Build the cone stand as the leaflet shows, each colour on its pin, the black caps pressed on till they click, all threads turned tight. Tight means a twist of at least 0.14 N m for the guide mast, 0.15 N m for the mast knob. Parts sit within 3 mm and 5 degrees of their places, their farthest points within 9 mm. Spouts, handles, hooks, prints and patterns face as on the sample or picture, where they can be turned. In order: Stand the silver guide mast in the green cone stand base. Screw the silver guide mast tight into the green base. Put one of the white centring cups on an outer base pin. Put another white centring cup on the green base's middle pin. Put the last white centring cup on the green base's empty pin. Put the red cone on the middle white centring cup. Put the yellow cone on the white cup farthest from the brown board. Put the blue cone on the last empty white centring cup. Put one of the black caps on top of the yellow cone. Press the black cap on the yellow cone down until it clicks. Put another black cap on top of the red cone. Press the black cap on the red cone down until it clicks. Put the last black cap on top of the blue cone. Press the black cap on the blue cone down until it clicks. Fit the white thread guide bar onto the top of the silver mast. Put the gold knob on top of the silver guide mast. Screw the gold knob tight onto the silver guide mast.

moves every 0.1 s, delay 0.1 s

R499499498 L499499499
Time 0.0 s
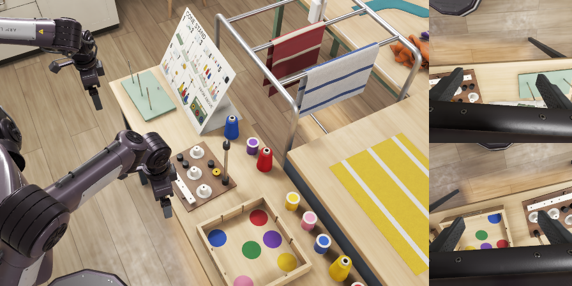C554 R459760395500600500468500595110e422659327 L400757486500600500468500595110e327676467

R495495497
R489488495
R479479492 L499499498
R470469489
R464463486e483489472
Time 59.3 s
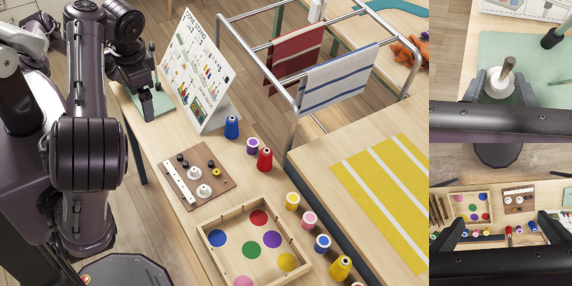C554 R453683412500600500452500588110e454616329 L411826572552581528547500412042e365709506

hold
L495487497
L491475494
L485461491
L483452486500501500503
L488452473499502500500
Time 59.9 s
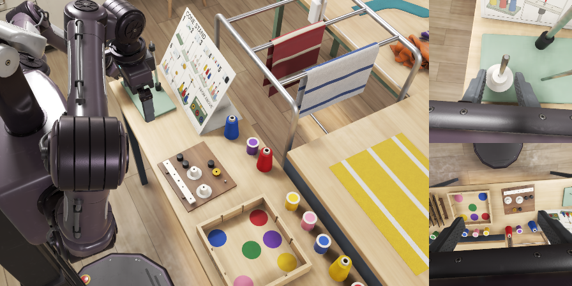C554 R453683413500600500452500588110e454616329 L406814569552581528547500412042e350694504

L496460459499503500500
L508477449500504500500
L518495443500504500500
L522505441500504500500
L522507442500504500500
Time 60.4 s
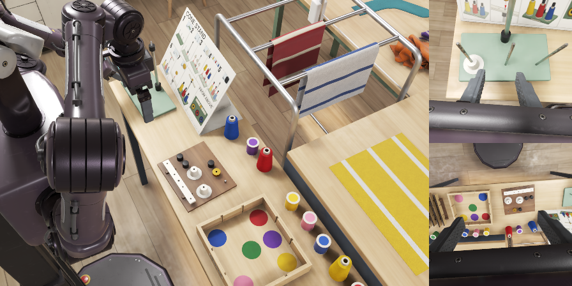C554 R453683412500600500452500588110e454616329 L409801544554581525542500409045e335685496

L521507441499504500500
L521506440499504500500
L523506440500504500500
L526506443500505499500
L533506447500505499500
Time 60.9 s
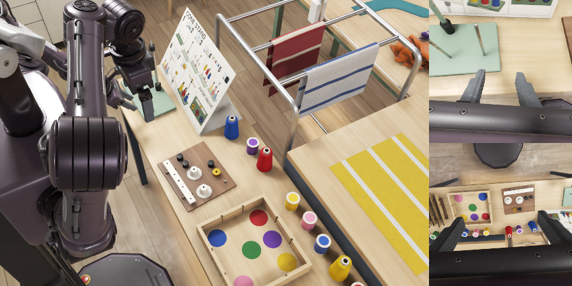C554 R453683412500600500452500588110e454616329 L422805512555581520535500406045e340688499

L539507451500504500500
L543507455500504500500
L546506458500504500500
L547505459500504500500e547524512
L546505459500504500500
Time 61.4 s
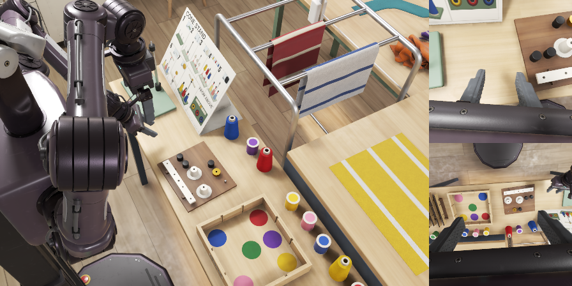C554 R453683413500600500452500588110e454616330 L445809487557581516527499404045e361701507

L547505460501504500500
L546506459500504500500
L544505461500504500500
L539505465500504500500
L529503473
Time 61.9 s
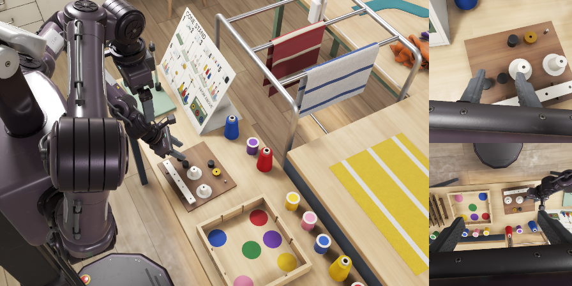C554 R453683412500600500452500588110e454616330 L471813466558581512520500402045e387714505

L518501483500501500500
L509500491500501500500
hold
hold
hold
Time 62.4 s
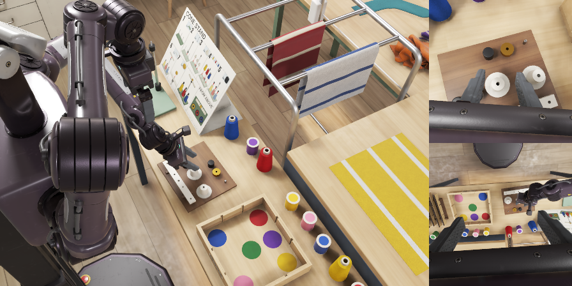C554 R453683412500600500452500588110e454616330 L478814459558581510518500402045e392717503

hold
hold
L500500500
hold
L499500499
hold
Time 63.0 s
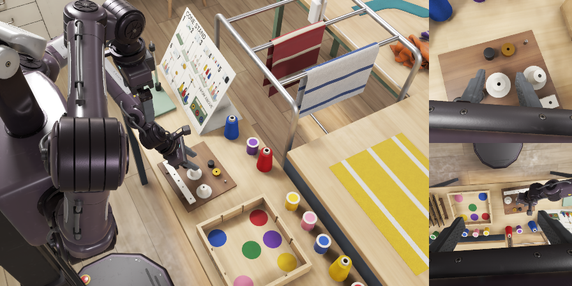C554 R453683412500600500452500588110e454616330 L478814460558581510518500402045e392717503

hold
hold
L499509499
L499519499
L498525498e511510493
L498527498
